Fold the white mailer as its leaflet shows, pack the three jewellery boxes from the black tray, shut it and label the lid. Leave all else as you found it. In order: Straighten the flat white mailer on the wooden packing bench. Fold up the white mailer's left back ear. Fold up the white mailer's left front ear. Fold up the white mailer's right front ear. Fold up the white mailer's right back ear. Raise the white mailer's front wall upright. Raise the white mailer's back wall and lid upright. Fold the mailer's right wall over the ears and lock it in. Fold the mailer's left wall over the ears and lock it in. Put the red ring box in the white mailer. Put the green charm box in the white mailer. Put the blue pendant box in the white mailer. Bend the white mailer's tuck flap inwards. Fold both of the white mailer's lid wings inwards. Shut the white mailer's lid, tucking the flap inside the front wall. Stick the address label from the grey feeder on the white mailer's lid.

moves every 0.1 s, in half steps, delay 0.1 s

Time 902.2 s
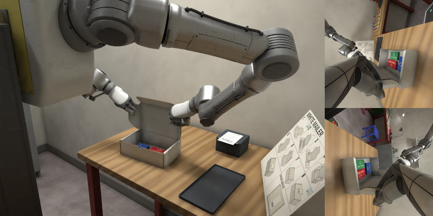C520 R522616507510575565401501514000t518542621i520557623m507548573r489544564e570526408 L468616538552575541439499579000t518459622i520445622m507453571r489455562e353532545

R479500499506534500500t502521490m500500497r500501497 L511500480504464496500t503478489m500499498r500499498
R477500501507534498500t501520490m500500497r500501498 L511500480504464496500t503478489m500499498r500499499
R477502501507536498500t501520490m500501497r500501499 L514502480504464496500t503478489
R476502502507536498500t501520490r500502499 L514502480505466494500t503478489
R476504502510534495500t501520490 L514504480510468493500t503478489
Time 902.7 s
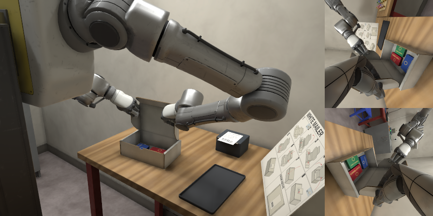C520 R517616507533573560412500548000t518543621i520556623m507549568r489546561e562552393 L471616533536572559414500552000t518459622i520445622m507452568r489453560e349557531

R476510496518526492500t501520490 L508510477517474488500t503478489
R477516487527518489500t501520490 L499516472524484484500t503478489
R480520481531508485500t501521490 L492522471528492482500t503477489
R481524479532502481500t501521490 L489524471531498482500t503477489
R481526479533500479500t501521490 L489528473533500482500t503478489
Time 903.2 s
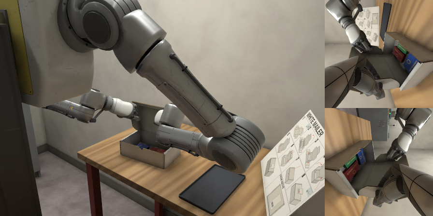C520 R513618505548557567420496560000t518542621i520556623m507549568r489547560e545572381 L470618529534556575408503539000t518459622i520445622m507452568r489453560e347575515

R481528482533498482500t501521490 L491530475533502482500t503478489
R483530484532498481500t501521490 L489532476533502482500t503477489e487556389
R485532481529500481500t501521490 L489534476531502485500t503477489e494540412
R488526483517500488500t501521490 L494528483518504492500t503477489e500520453
R493514493505500494500t501521490 L500516492t503477489e504504487
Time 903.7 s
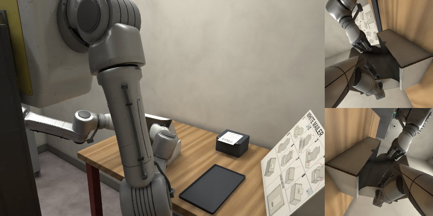C520 R510624500555528579419492559000t518542621i520556623m507549568r489547560e496596363 L467624524540527587408507540000t518459622i520445622m507452568r489453560e341590487

Rt501521490 Lt503478489
Rt501521490 Lt503477489
Rt501521490 Lt503477489
Rt501521490 Lt503477489
Rt501521490 L499498499500500500500t503477489
